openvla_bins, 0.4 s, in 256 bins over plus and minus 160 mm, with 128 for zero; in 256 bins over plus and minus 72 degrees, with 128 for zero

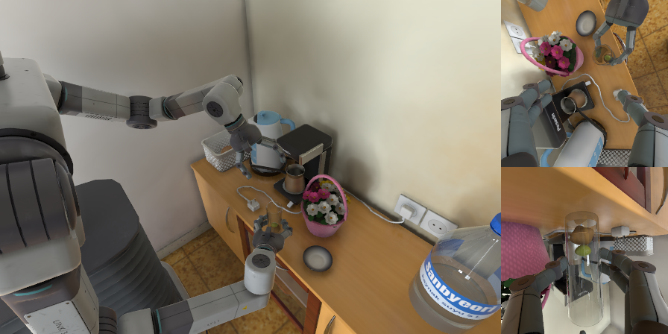R 78 181 867, 23 -34 91, -97 -8 22, 41, tips 0 -31 145, 12 27 146, -12 26 146. L 43 -4 800, 52 71 49, -85 47 22, 100, tips 0 59 145, 12 -58 147, -12 -58 147. Camera 775, -8 -76 -64

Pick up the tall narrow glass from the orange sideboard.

125 115 106 128 128 128 53 128 128 128 128 128 128 128 128 128 128 128 128 128 128 128 202 128 128 128 128 128 128 128 128 128
